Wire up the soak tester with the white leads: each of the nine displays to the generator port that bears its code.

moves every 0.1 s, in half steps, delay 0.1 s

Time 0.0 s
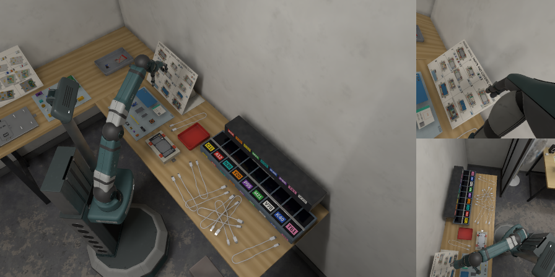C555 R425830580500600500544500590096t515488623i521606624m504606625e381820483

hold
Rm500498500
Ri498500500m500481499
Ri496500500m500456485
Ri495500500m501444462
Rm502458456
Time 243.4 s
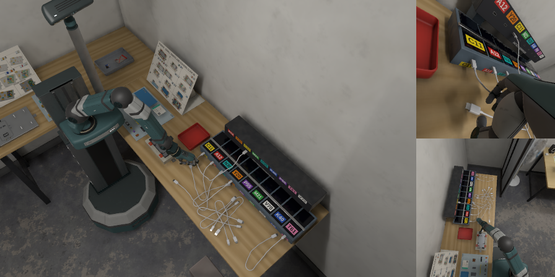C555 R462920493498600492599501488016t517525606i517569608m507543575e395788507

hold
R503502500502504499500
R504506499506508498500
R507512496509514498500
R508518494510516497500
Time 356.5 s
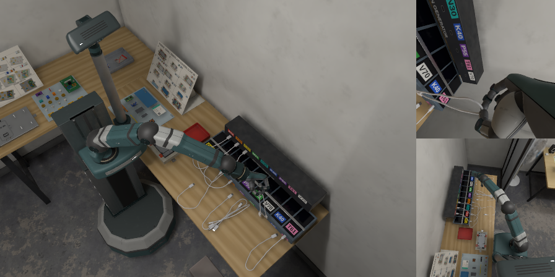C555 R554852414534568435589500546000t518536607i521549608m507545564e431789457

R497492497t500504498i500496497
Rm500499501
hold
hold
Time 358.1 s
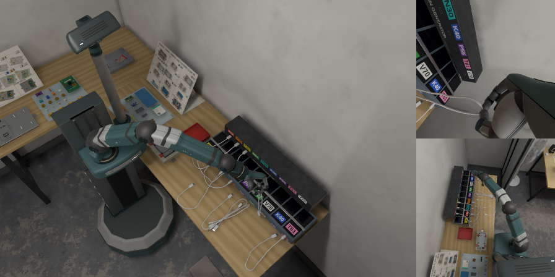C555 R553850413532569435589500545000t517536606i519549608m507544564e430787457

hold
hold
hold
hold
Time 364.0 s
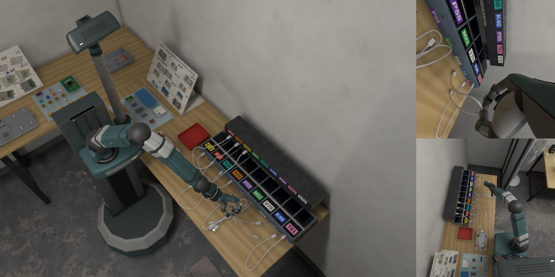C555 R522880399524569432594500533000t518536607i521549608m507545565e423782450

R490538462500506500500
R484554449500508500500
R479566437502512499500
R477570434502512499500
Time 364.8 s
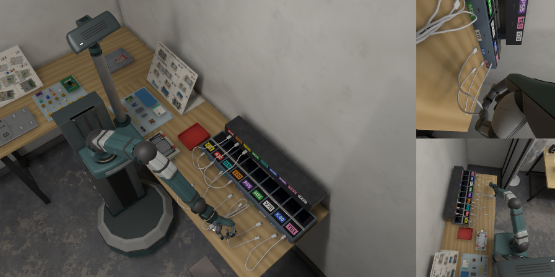C555 R515904378515570430598500521000t518536607i521549608m507545565e428798438

R475570453499508498500t501505498i500495497
R480568460500506500500
R487560472500504500500t501504498
R492550484t500504498
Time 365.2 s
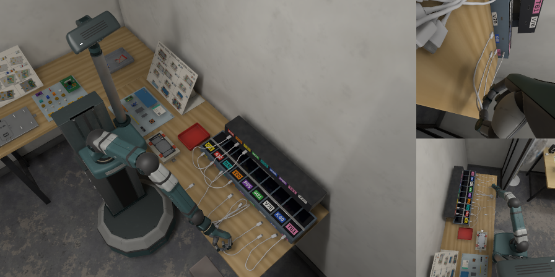C555 R510919369511570429599500515000t518536607i521549608m507545565e429810431

R496534493i499496497
R499522498500500500500
R500510500
hold
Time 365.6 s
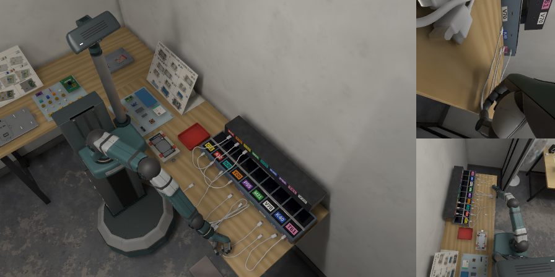C555 R509925367510570429599500515000t517536607i519549608m507545565e430817430

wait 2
Rt501500499i500502499m500500502
Rt500492500i498514500m500498504
Rt499488501i497522501m499499508
Rt499490499i497519500
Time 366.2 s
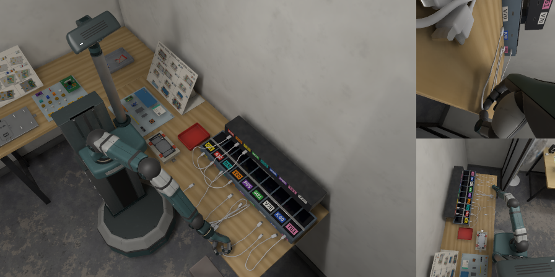C555 R509925367511570429599500515007t517530607i518561608m507543569e430818430

Rt500492500m500500505
Ri500503499m500500502
Ri500501500
Rt500499500
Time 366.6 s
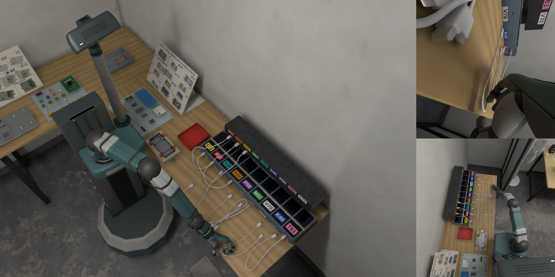C555 R509925367511570429599500515019t517523607i517571607m506543574e430818430

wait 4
R500498500
R500496500
R500488500
R500478500
R500464500
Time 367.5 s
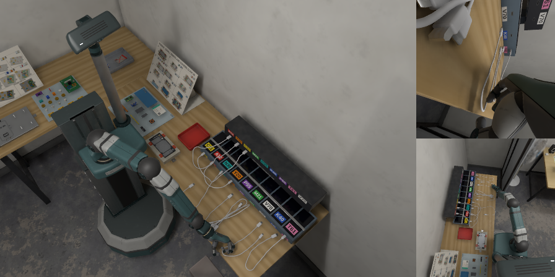C555 R509924367511570429599500515020t517523606i517571608m506543574e430817430

R500454500
R500456500
R499468498
R499484498
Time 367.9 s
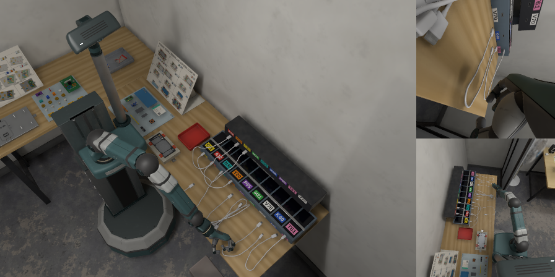C555 R509916367511570429599500515020t517523606i517571608m506543574e428810431

hold
hold
B501500500
B507500500
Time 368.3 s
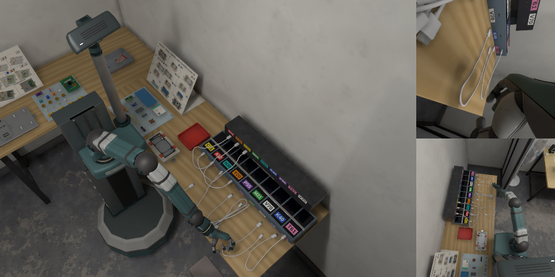C555 R509914367511570429599500515020t517523606i517571608m506543574e428808431

B517500500
B530500500
B542500501
B553500501
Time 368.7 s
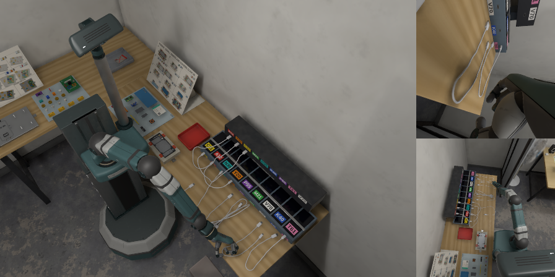C555 R514914361511570429599500515020t517523606i517571608m506543574e432808426

B560500501
R502500499 B565500501
B568500501
B567500501
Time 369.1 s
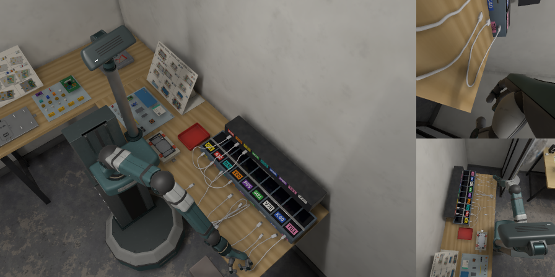C555 R531914341511570429599500515020t517523606i517571608m506543574e447808408

B563500501
B558500501
B549500501
B538500501
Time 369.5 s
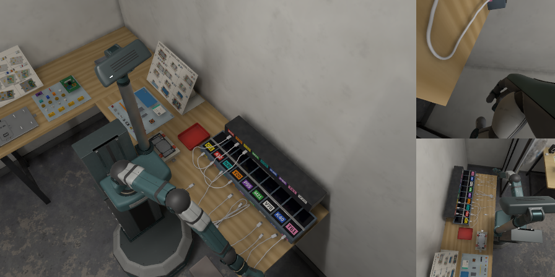C555 R547914322511570429599500515020t517523606i517571608m506543574e464808387

B526500501
B514500500
hold
hold
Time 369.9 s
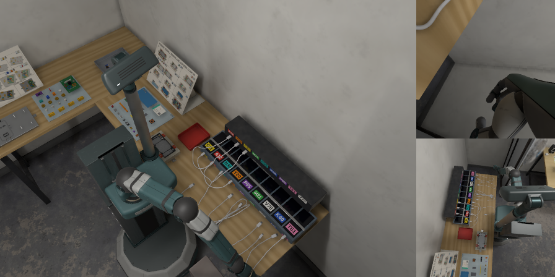C555 R554914315511570429599500515020t517523606i517571608m506543574e471808378

hold
hold
R501498507505502496500t500502500i500498500
R500492518511506494500
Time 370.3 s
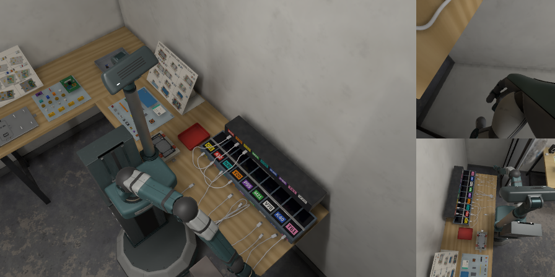C555 R553914315511570429599500515020t517523606i517571608m506543574e471808378

R499486534518512488500t500504499i500496499m500500498
R501484548529518482500t500501500i500499500m500501500
R502486568539524476500t500503499i500497499m500500499
R503486583547528472500t500499500i500499500m500500501
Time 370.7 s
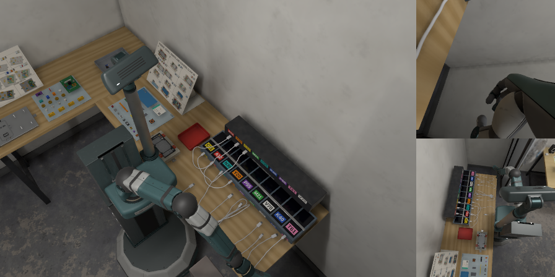C555 R553912324512579440599488504016t517525606i517568607m506544573e471804381

R503490593553532470500t500502499i500496499m500500499
R502496597557534469500t500499500i500499500m500500501
R500500598560534469500t500503499i500497499m500500499
R499500599560534469500t500500501i500502501m500500501
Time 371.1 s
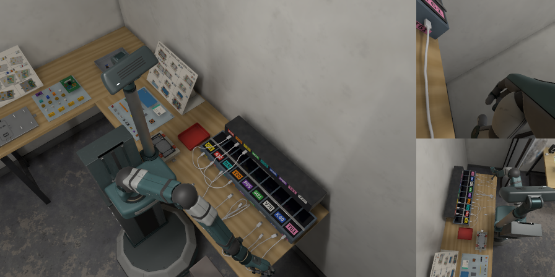C555 R554911344521593470592471473013t517526605i517566607m506544573e471797387

R494502598560534472500m500500501
R492504597561534473500
R490506596561534473500
R489510594561532476500
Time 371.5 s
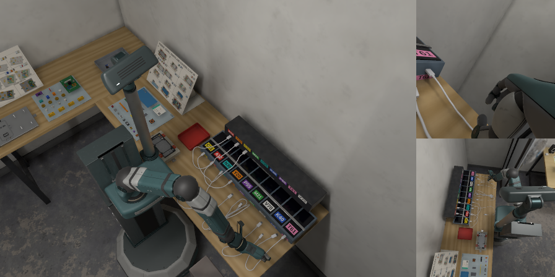C555 R553911365537593503575472440014t517527606i518568608m506544574e473793393

R488518587556530480500
R489526579552526481500
R494532565543522486500
R493532552532516489500
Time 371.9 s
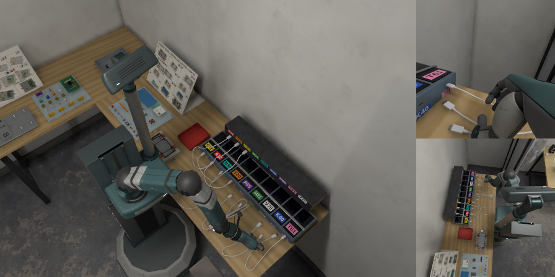C555 R551915383553580528557490419014t517527606i518568608m506544574e475794399

R497526534521510494500
R499518521513506497500
R500508510
hold
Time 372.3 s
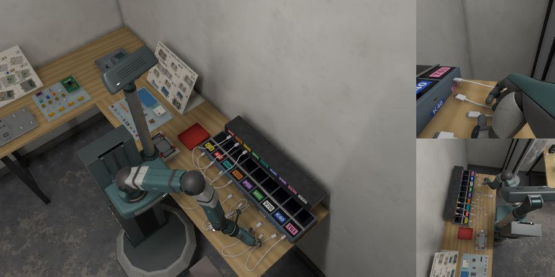C555 R551919389558573535551500414014t517527606i518568608m506544574e479798402

hold
R500500500
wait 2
R506502501t500501500i500499500
R513506503502500499500t500503499i500497499m500500499
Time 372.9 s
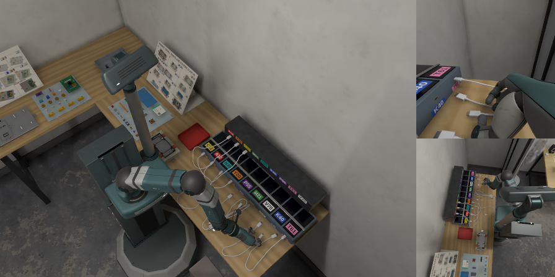C555 R551919389558573535551500414014t517527606i518568608m506544574e479799402

R521514504502498499500t500501500i500499500m500500501
R525518505t500503499i500497499m500500499
R521520504499498498500t500501501i500498501m500500501
R513522503t500501500i500498500m500500499
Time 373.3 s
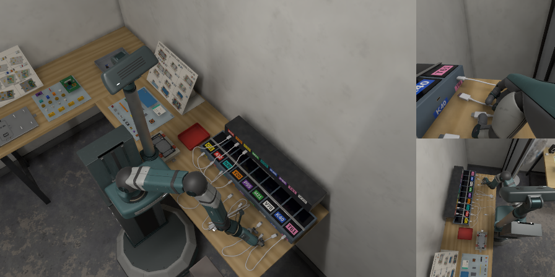C555 R555922390558573536552500415010t517529606i518565607m506543574e480802403

R506522501t500499500i500500501m500500501
R502520499t501502499i501497499m500500499
R500512497t500499500i500499500m500500501
R499508498t500500501
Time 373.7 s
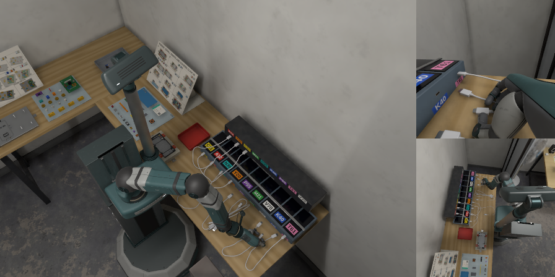C555 R557927391558573536553500415008t517530606i518563608m506543574e482806403

R500504500
Ri500501500
hold
Rm500501501
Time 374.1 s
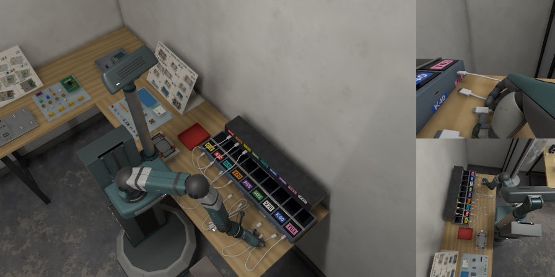C555 R557927390559573536553499415008t517530607i518564608m506543574e482807402

hold
hold
R503502497t500500499i499501500
R505502496
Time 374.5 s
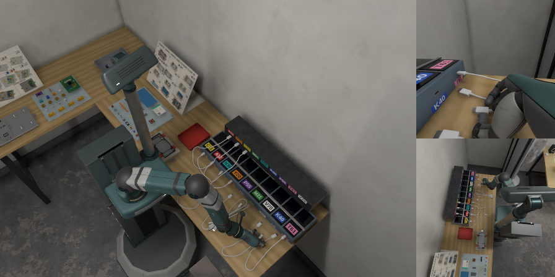C555 R557927390559573536553499415009t518530607i518564607m506543574e482807402

R505502496i499501501
hold
Rt500500501
R501504502
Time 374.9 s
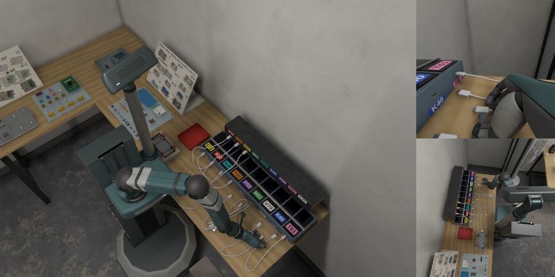C555 R557927389559573535552499415009t518530606i517565608m506543574e482807402

hold
hold
Rt500503500i500496500
Rt500505500i501495500
Ri501495500
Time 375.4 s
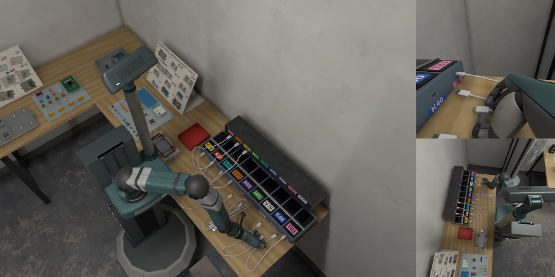C555 R557927389559573535552499415008t518530607i518564608m506543574e482808402

Ri501494500
Ri501494500
Rt500499500i500499499
Rt500501498i500496497m500500499
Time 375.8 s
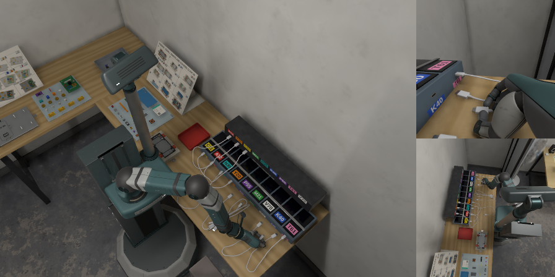C555 R557927389559573535552499415002t518534607i518559609m506543574e482808402

Rt500505497i501492496m500500497
Rt501508496i502490495
R500500503m500500497
R500496503t501509496m500500497
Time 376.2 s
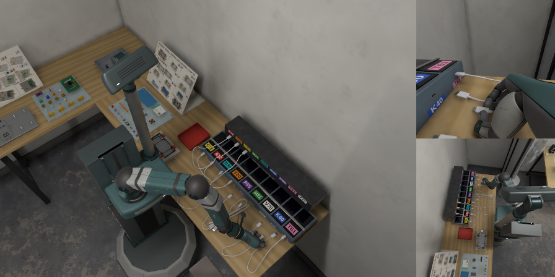C555 R557927389559573535552499415002t518534606i519557608m506544572e482808402

R500490503m500500497
R500482503t500507497i501493497m500500497
R498480501t500504498i500496498m500500497
R500482500m500500497
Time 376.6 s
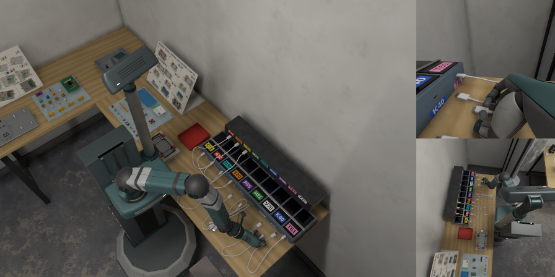C555 R557925390559573536552500415001t518534606i519557608m506544569e482806402

Rm500500497
Rm500500497
hold
hold
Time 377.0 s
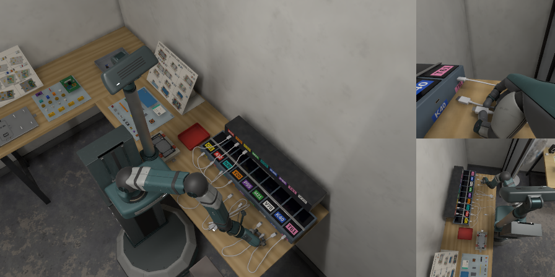C555 R557923390559573536552500415002t518534606i519557608m506544564e481804402

R509494508t500505498i501495498m500501500
R518488516502498499500t500507496i501493496m500501500
R531484529503496497500m500501499
R540482537503494497500t500508496i501492496
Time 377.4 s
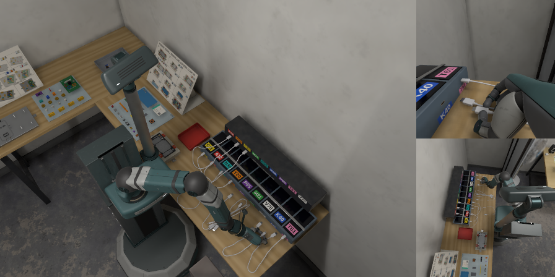C555 R560921392559572537553500415002t518534606i518557608m506545564e481803403

R542486538502494499500
R537492532502494499500
R523500522
R513502513
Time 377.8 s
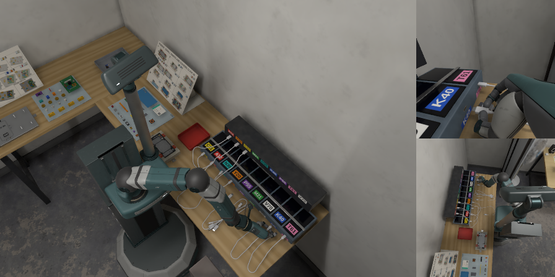C555 R568919399558571540557501418002t518534606i518557608m506545563e482804408

hold
R501500502499500498500
hold
R500500500500500500500
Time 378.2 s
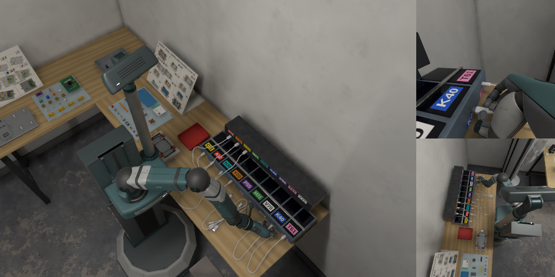C555 R569919400558571541557500418002t518534606i518557608m506545563e483805408

hold
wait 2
R503500503t500509496i502491495
R507498505
R507498505500498500500
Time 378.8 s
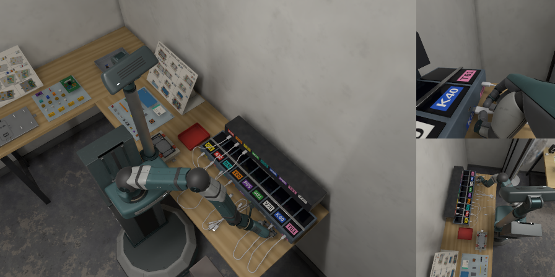C555 R569919400558571541557501418002t518534607i518557608m506545563e483805409

R505500503i502490494
R504502502
hold
R501498502t501510495i501490494
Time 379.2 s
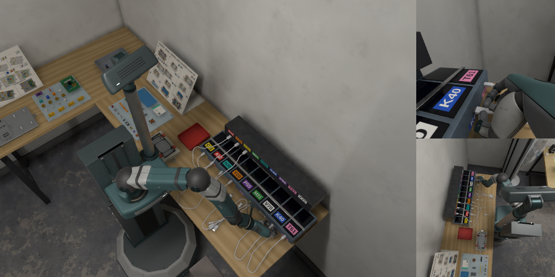C555 R570919401557571541558501418002t517534607i520557608m506545563e483805409

R500496503t501512494i501488493
R503496503i501489493
R504500502i501488493
Rt502514492i501487491
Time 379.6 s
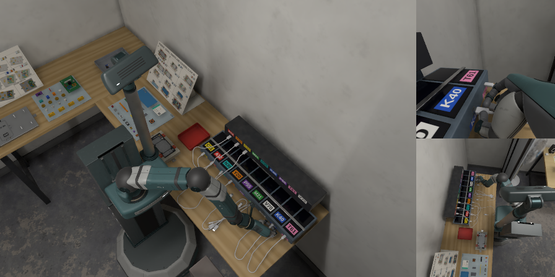C555 R570919401557571541558501418002t517534607i520557608m506545563e483805409

Rt503516491i502485490
Rt503518490i501483489
Rt504519488i503482487
Ri504482487
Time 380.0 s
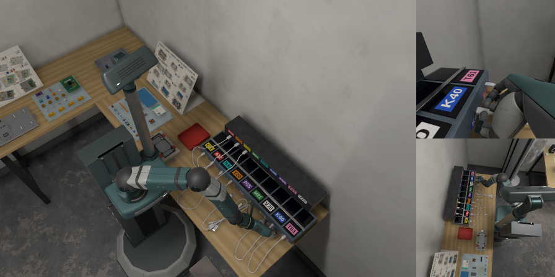C555 R571919401557571541558501419002t516534607i519557608m506545563e483805409

hold
hold
R503498500504502502500
R504496502505504503500
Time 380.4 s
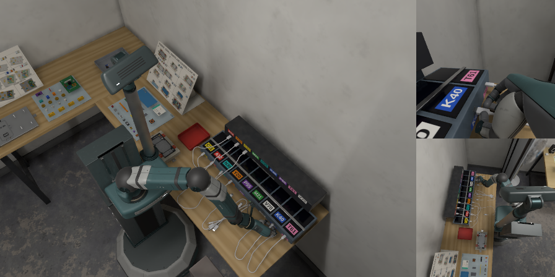C555 R571919401557571541558501419002t516534607i518557608m506545563e483805409

R507496502505502503500
R508496504505502503500
R508498504
hold
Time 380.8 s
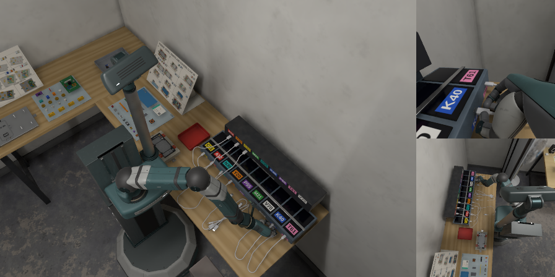C555 R571919402557570543556505417002t515534607i518557608m506545563e483804409

R505500503
hold
hold
R504502499
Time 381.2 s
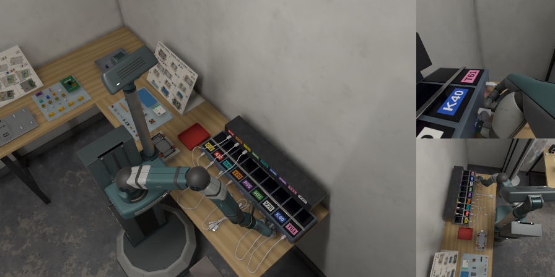C555 R571918402556570543556506417002t516534607i518557608m506545563e483804410

R504502499499500498500
R504502499493496495500
R504502499486492493500
R504502499482490491500
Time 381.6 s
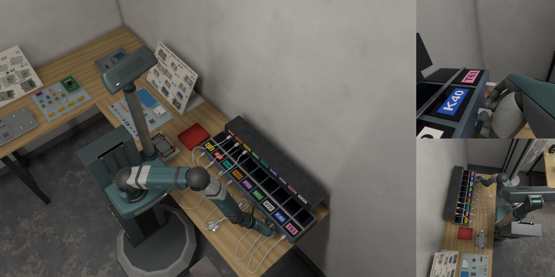C555 R571918402557570543557504418002t516534607i518557608m506545563e483805410

R504502499484490490500
R503502500495498497500
R503502500509506505500
R503500500521512514500
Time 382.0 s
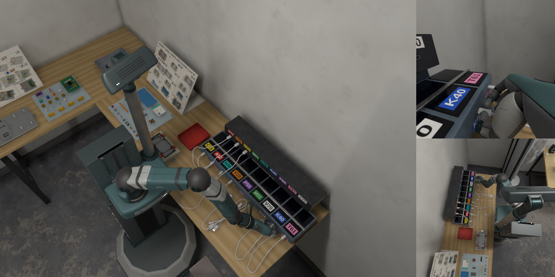C555 R572919402558571539561493421002t516534607i518557608m506545563e484806410

R503498500525516515500
R504498499514508507500t505520488
R506498501499498498500
R506500501491494495500
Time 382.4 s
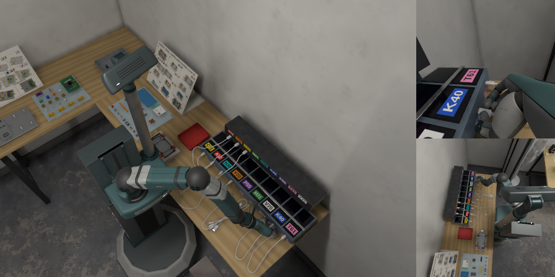C555 R571919402556570544555508417002t516534607i518557608m506545563e483804410

R506500501491494495500
hold
hold
hold
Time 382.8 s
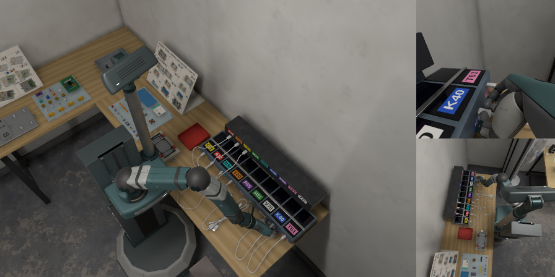C555 R572919402557571542558503418002t516534607i518557608m506545563e483805410

R500500500
hold
hold
R503500500
